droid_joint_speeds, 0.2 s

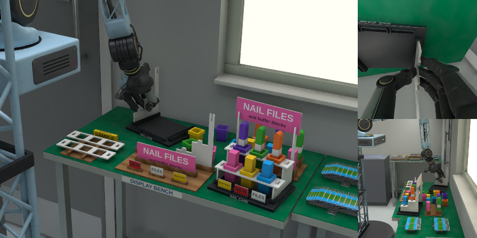R joints -21 64 -15 114 -16 -27 -48, 723 81 853, 48 3 -88, 12 99 11, 0, tips 0 -12 175, 30 10 178, 0 10 178, -30 10 178. Torso joints 716. Camera -756 -957 1605, 78 48 -41, 53 -85 2

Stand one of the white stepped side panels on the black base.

[0.00, 0.01, 0.00, -0.01, 0.00, 0.00, 0.00, 1.00, 0.000, -0.134, 0.072, 0.000, 0.076, 0.030, 0.000, 0.072, 0.031, 0.000, 0.072, 0.032, 0.001]
